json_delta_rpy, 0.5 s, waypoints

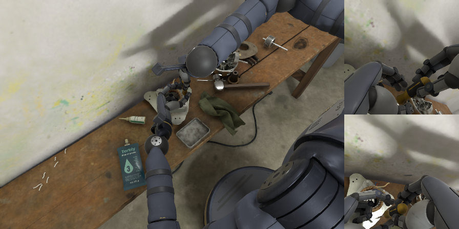R 490 64 193, 1 1 -100, 84 -54 0, 14, tips 15 31 125, 23 60 125, 6 61 125, -10 43 56, -22 42 51. L 493 69 149, -3 -100 -7, -100 3 0, 29, tips 15 -25 124, 24 -68 125, 6 -69 126, -10 -40 66, -22 -39 59. Base. Camera 137 405 783, 41 -33 -85, -66 -75 -3

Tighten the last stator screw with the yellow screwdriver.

{"right": {"position": {"x": 1.5, "y": -1.3, "z": 0.0}, "rotation": {"roll": -0.3, "pitch": 0.3, "yaw": -0.2}, "grip": 0.01, "thumb": {"thumb_x": 0.5, "thumb_y": 11.9, "thumb_z": -3.1}, "index": {"index_x": -0.3, "index_y": -4.1, "index_z": -1.2}, "middle": {"middle_x": -0.3, "middle_y": -5.2, "middle_z": -1.5}, "ring": {"ring_x": -0.1, "ring_y": 0.2, "ring_z": -0.3}, "little": {"little_x": 0.3, "little_y": 0.0, "little_z": 0.0}}, "left": {"position": {"x": 0.7, "y": -1.3, "z": -1.1}, "rotation": {"roll": 0.2, "pitch": 0.1, "yaw": 0.0}, "grip": 0.28, "thumb": {"thumb_x": 0.0, "thumb_y": -1.0, "thumb_z": 0.0}, "index": {"index_x": 0.0, "index_y": 0.8, "index_z": 0.0}, "middle": {"middle_x": 0.0, "middle_y": 3.0, "middle_z": -1.0}, "ring": {"ring_x": 0.0, "ring_y": 0.0, "ring_z": 0.1}, "little": {"little_x": 0.3, "little_y": -0.3, "little_z": -0.4}}, "base": {"forward": 0.0, "left": 0.1, "turn_left": 0.1}}
